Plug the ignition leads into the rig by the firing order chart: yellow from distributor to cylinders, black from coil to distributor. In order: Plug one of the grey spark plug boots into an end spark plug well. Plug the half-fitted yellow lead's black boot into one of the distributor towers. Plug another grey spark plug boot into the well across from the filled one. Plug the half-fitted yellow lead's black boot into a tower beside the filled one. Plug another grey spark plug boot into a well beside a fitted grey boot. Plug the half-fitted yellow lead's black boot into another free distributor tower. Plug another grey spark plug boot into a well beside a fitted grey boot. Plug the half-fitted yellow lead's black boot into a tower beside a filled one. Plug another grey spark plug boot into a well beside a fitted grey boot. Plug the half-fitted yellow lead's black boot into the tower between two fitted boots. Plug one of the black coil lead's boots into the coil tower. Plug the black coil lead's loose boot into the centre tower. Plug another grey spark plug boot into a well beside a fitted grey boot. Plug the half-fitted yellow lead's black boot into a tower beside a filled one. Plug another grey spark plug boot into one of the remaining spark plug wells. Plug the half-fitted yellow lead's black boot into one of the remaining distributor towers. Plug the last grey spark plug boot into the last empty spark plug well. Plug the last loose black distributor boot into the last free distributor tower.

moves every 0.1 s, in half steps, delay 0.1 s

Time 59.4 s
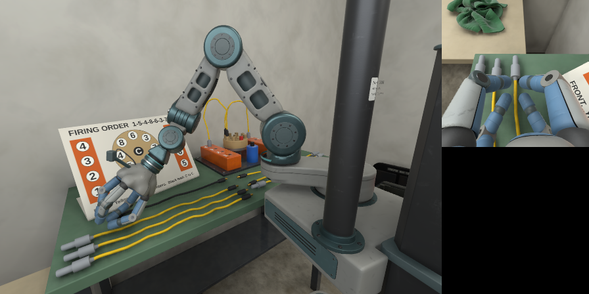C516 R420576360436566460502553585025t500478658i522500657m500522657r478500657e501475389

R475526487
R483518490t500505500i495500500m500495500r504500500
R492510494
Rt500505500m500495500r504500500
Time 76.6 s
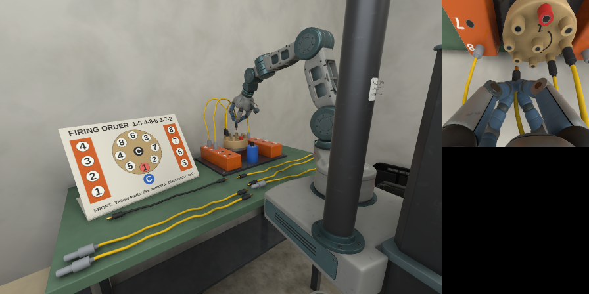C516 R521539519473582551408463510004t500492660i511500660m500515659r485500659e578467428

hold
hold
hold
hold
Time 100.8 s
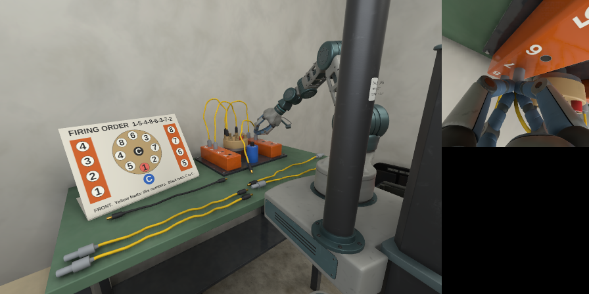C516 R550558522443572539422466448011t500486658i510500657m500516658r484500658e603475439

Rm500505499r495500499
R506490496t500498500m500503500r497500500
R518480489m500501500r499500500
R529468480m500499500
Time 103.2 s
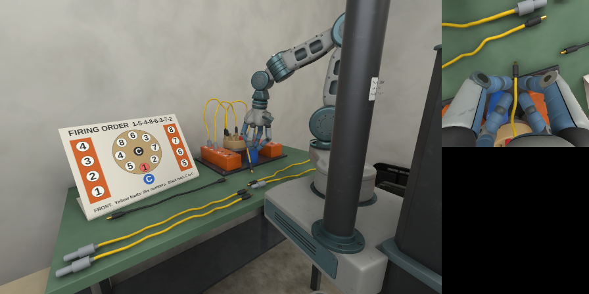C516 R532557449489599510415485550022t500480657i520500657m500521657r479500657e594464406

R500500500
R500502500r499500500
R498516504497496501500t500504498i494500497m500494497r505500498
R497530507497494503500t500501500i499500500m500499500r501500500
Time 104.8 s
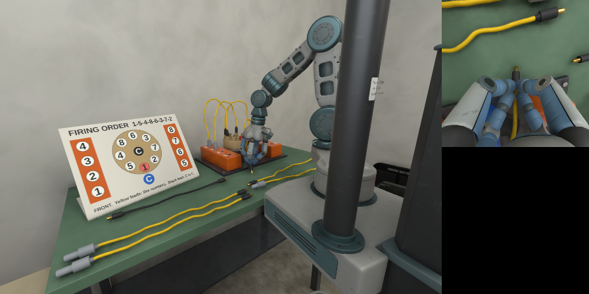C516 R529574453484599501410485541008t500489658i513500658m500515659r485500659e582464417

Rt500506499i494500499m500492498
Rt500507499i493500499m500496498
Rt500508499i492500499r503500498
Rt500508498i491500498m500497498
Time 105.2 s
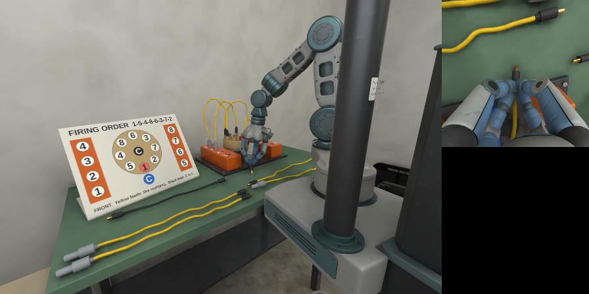C516 R529574453484599501410485541005t500491660i511500660m500515659r485500659e582464417

Rt500508496i490500495m500491496r510500496
Rt500520487i472500482m500473485r527500485
Rt500531478i457500465m500458469r542500469
Rt500538469i448500449m500449453r551500453
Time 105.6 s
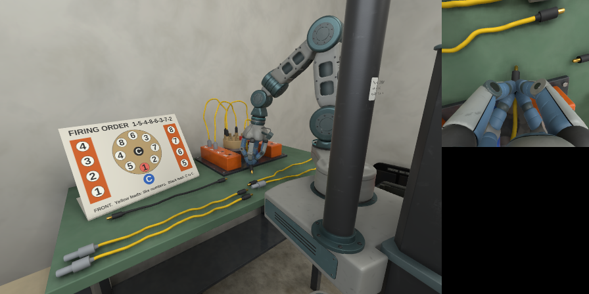C516 R529574453484599501410485541001t500493659i510500660m500513658r486500659e582464417

Rt500537469r550500453
Ri449500449
Rt500536470
R499496502
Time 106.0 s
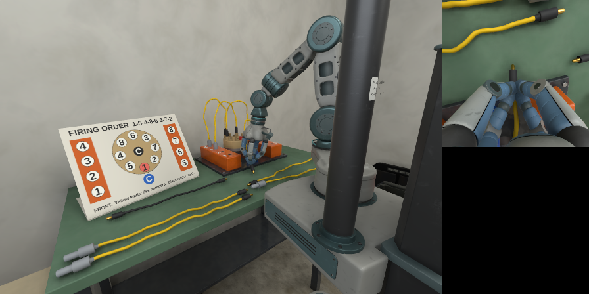C516 R529574453484599501410485541000t500494658i509500660m500510658r488500658e582464417

R498478508
R499456517504498502500
R498432532514496504500
R498414547522494504500
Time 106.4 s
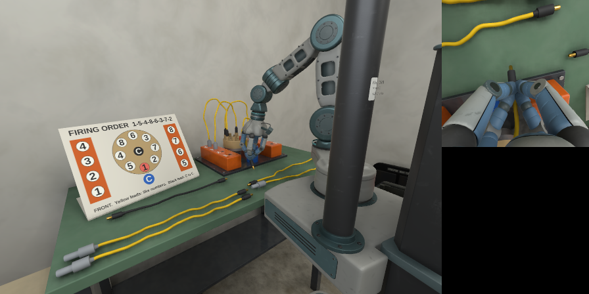C516 R529568455483598503410483539000t500494658i509500660m500510658r488500658e584464415

R498404567529492504500e540500474
R499404583532490506500e532500484
R503410598535490505500
R502422611536490503500
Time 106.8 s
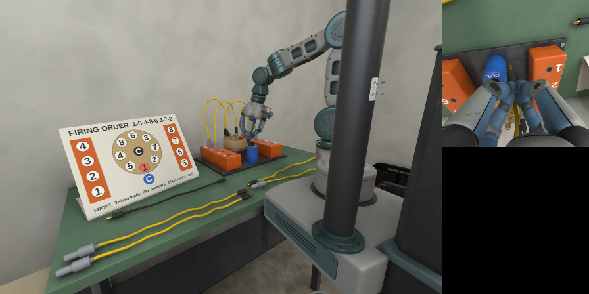C516 R529548471478595523408472529000t500494658i509500660m500510658r488500658e592463409

R500442621534492502500
R503460627532494502500
R502482620530494503500
R500500606525494503500
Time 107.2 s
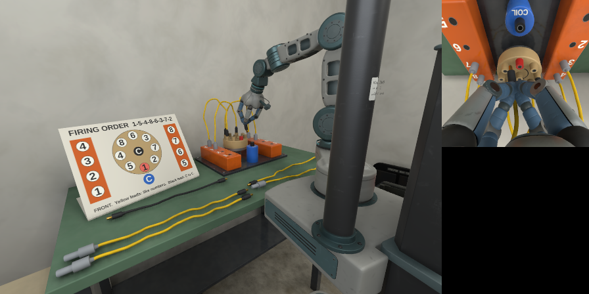C516 R529537497475587543408465516000t500494658i509500660m500510658r488500658e590463413

R500510581517498501500
R500514557509500500500
R497510530504500500500
R499504511
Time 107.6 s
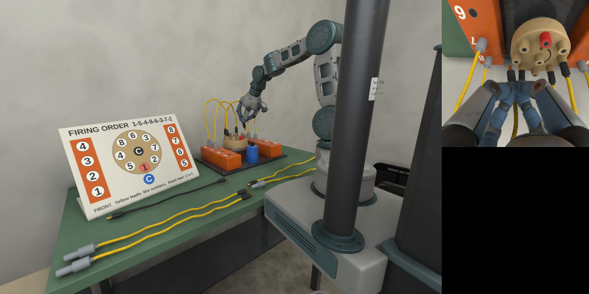C516 R529538513473582550407464510000t500494658i509500660m500510658r488500658e585465421

hold
hold
hold
hold
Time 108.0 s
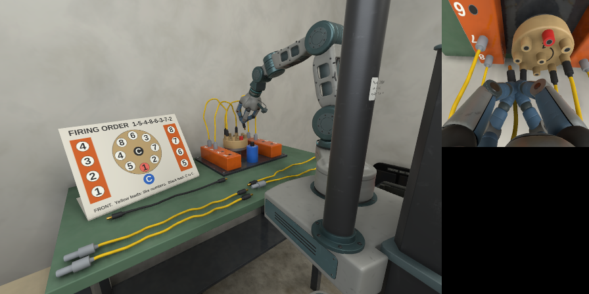C516 R529538513473582551407463510000t500494658i509500660m500510658r488500658e584465422

hold
hold
R500502500499500506500
R501504498497500512500
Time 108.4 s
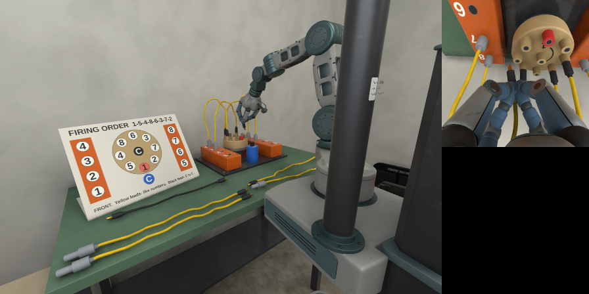C516 R529538513473582551408463510000t500494658i509500660m500510658r488500658e584465422

R503504499495500515500t500534473i451500453m500455458r547500458
R501504498495500515500t500535472i450500452m500454457r547500457
R501506498497500516500t500533475i453500457m500456462r545500461
R501506498497500516500t500530478i456500463m500460467r541500467
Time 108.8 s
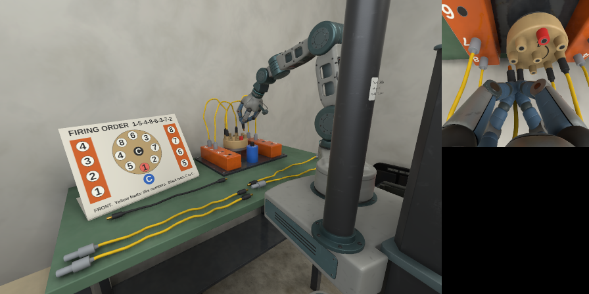C516 R529539513464580549412454512000t500494658i510500660m500510658r488500658e587465422

R503504499498500514500t500529479i457500464m500461468r540500468
R501504498497500512500t500530478i456500463m500460467r541500467
R501502498498498508500i455500462m500459466r542500466
Rt500531477i454500461m500458465r543500465
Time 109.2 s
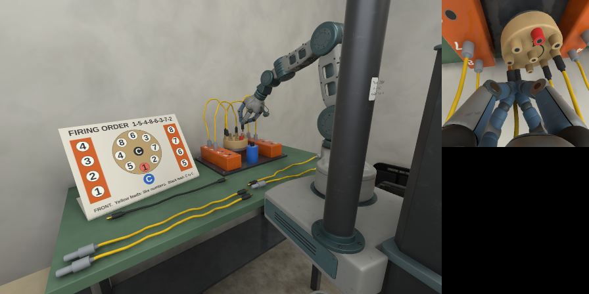C516 R529540512457577547417446513000t500494658i510500660m500510658r488500658e589465423

R500500500499500502500t500532476i454500459m500458464r544500463
Rt500532475i453500458m500457462r544500462
Rt500533475i452500457r545500461
Rt500533474i452500455m500455460r546500460
Rt500534473i451500454m500455459r546500458
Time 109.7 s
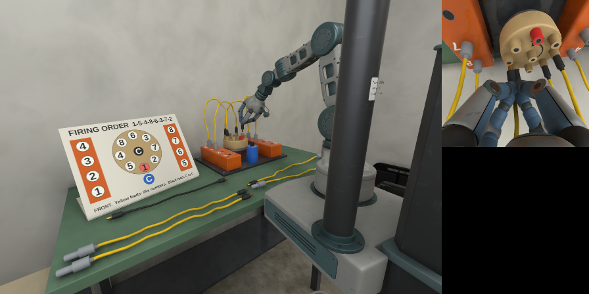C516 R529540512456577547418445513000t500494658i510500660m500510658r488500658e590465423

R500508500i450500452m500454457r547500457
R502518501t500535472r548500456
R502522501r547500457
R500520500t500532476i454500459m500458464r544500463
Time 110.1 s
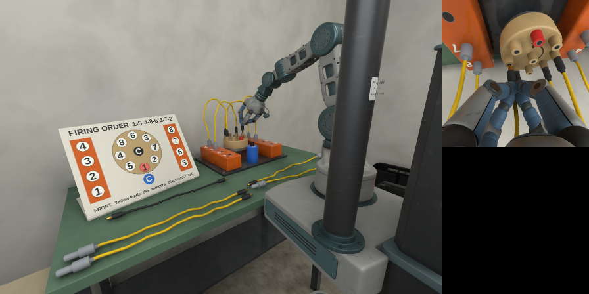C516 R529542512456577547418445512000t500494658i510500660m500510658r488500658e590466423

R501522498t500528479i458500465m500461469r540500469
R501528498t500525483i462500471m500466475r535500474
R503530499t500522486i467500476m500471480r531500479
R502534496t500518490i472500482m500476485r525500485
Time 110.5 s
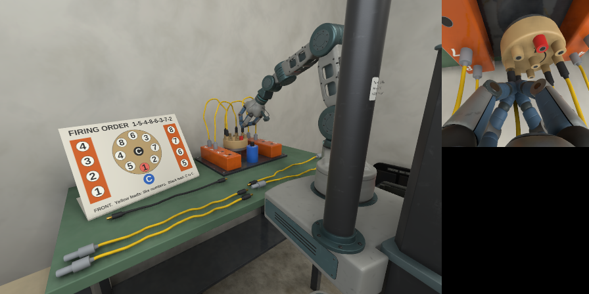C516 R529545513455576548418444512000t500494658i510500660m500510658r488500658e589466424

R501534498t500514492i477500486m500481489r520500489
R503526499496500498500t500511494i481500490m500486492r515500492
Rt500508496i486500493m500490495r511500495
hold
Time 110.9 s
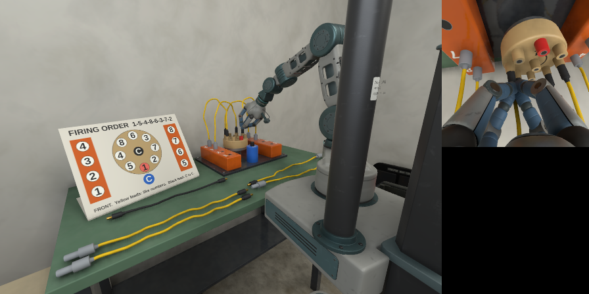C516 R529546512455575549418443511000t500495658i511500660m500511658r488500659e589466425

R500526500i484500492m500488494r512500494
Rt500509495i483500491m500486493r514500493
R499520502t500507496i485500492m500488494r512500494
R499508502498500499500t500499498i494500494m500496496r505500496
R500500500500500500500t500489499i504500496m500504498r496500498
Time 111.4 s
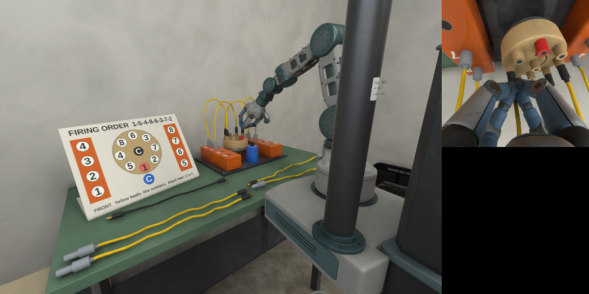C516 R529546512455575548418443511000t500494658i512500660m500512659r487500659e589466424

R499500502t500486499i509500497m500508499r493500499
R499500502m500509500r493500500
Ri506500500m500507500r493500500
R503492495t500498500m500505500r494500500
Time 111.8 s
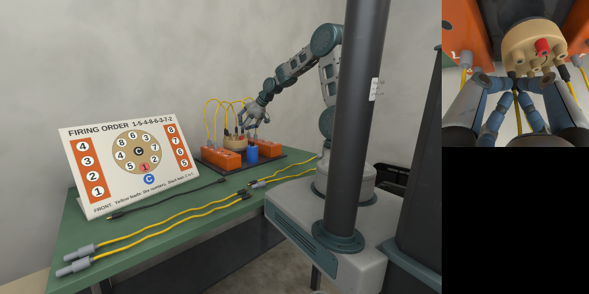C516 R529546512455575549418443511020t500480657i519500657m500519657r481500657e590466424

R514478484m500501500r498500500
R525464474m500499500r501500500
R535458468
R546466462504496491500
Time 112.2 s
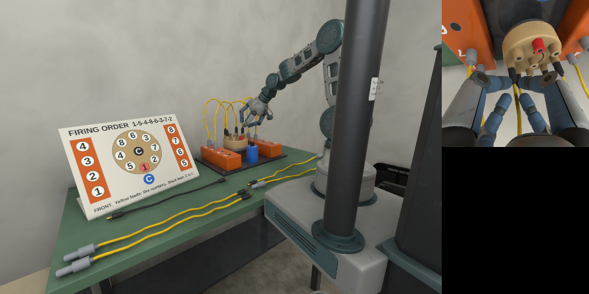C516 R533541508455575549418443511023t500479657i520500657m500521657r478500657e592465420

R563488454509488476500
R573506452513482462500
R574516459515478452500
R569520465514474445500
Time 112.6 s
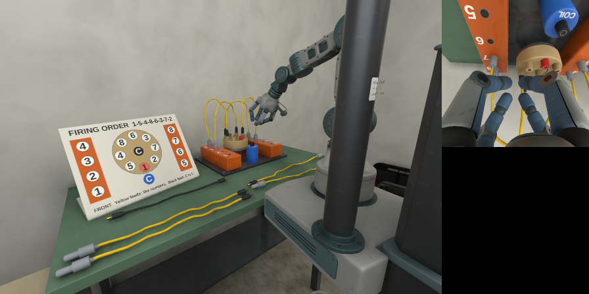C516 R547539499465579551408460499022t500479657i520500657m500521657r479500657e599463407

R565522468511472441500
R565524468509472442500
R566524471507472442500
R565524473503470440500
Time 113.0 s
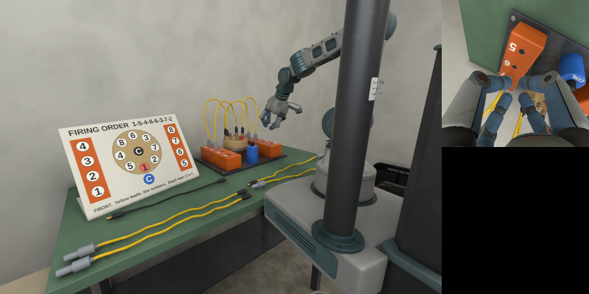C516 R561544492488584553403500478022t500479657i520500657m500521657r479500657e603464400

R562528476499470440500
R562530476496470441500
R561530477494470442500e492496527
R560530479490472440500e486494535
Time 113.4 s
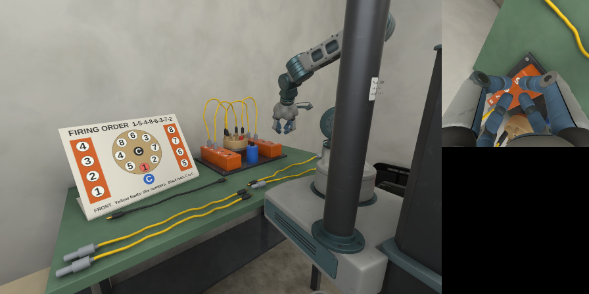C516 R575550487511584553418538457022t500479657i520500657m500521657r479500657e604464400

R558534478487472441500
R553536480484472444500
R551538484481474445500
R552540482478476443500
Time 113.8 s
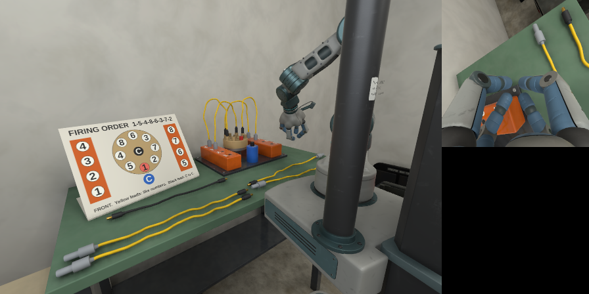C516 R588557483535580549450560438022t500479657i520500657m500521657r479500657e599463407

R550542483475476444500
R544544485472478450500
R543546487474482457500
R539546487480486467500
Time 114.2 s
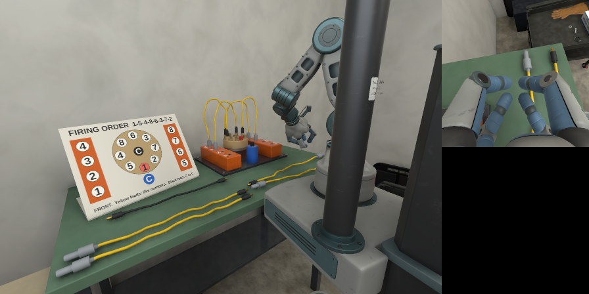C516 R599565479556571543486559421022t500479657i520500657m500521657r479500657e586465416

R532542488488492479500
R524532491493496490500
R513516495
Re525522479
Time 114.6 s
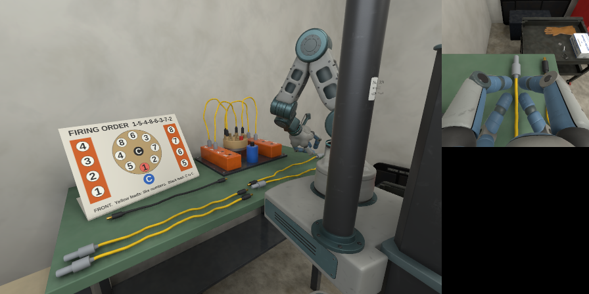C516 R606573477563566540499553415022t500479657i520500657m500521657r479500657e576470423

R498500499500500500500e534528469
Re517516482
hold
hold
